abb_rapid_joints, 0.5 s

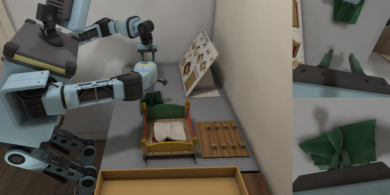R joints 118 0 -105 71 -88 75 -96, 531 43 773, 0 -1 -100, -22 -98 1, 8. L joints 122 41 -85 90 91 -96 -54, 565 236 922, 0 0 -100, -98 22 0, 50. Torso joints 354. Base. Camera 351 -964 1527, 12 81 -58, 98 -20 -7
T_ROB_R: MoveAbsJ [118.1,0.5,-105.3,71.3,-87.7,75.0,-96.5], vmax, fine, tool0;
T_ROB_R: g_MoveTo 8.0;
T_ROB_L: MoveAbsJ [122.2,41.0,-84.5,90.0,91.4,-96.3,-53.6], vmax, fine, tool0;
T_ROB_L: g_MoveTo 49.6;
Set_torso [354.4];
Set_base [0.0,0.0,0.0];

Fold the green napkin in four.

T_ROB_R: MoveAbsJ [120.2,1.2,-103.9,72.5,-86.3,77.1,-96.5], vmax, fine, tool0;
T_ROB_R: g_MoveTo 4.6;
